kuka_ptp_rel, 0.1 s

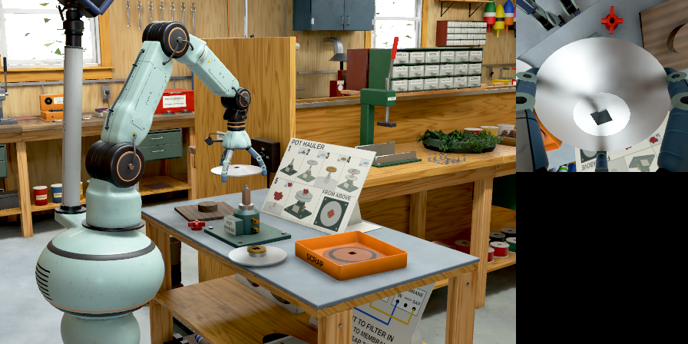R joints -16 20 104 -1 51 -14, 458 135 190, 0 1 -100, 85 52 1, 142, tips 0 -90 140, 78 45 140, -78 44 140. Torso joints 313. Base. Camera -618 -1592 615, 55 81 -20, 83 -56 -1

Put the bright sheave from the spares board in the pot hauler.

PTP_REL {A1 1.50, A2 -0.48, A3 0.86, A4 0.12, A5 -0.41, A6 -1.57}
